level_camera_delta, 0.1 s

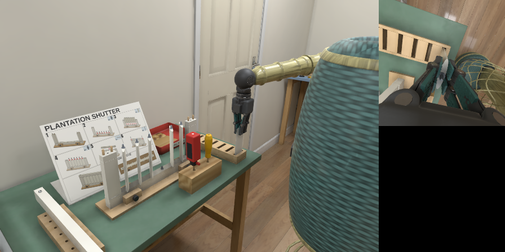R 233 466 1073, 0 100 1, 74 0 -67, 11. Base. Camera 623, 0 39 92, 100 0 0

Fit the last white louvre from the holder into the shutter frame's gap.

R499494500500500500489 B500500500
